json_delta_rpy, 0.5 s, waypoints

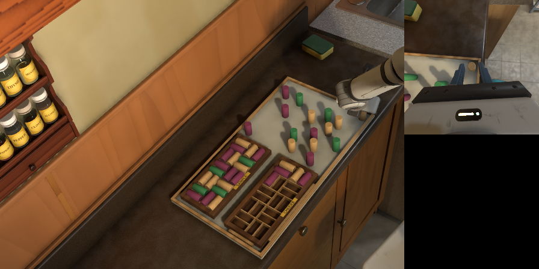R 453 -187 989, 20 -59 -78, -95 -31 -1, 33. Base. Camera -170 787 2174, 56 -36 -74, -66 -74 -14

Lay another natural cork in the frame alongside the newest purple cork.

{"arm": {"position": {"x": 0.4, "y": -0.6, "z": -29.9}, "rotation": {"roll": 0.0, "pitch": 0.1, "yaw": 0.5}}, "base": {"forward": 0.1, "left": 0.0, "turn_left": 0.0}}
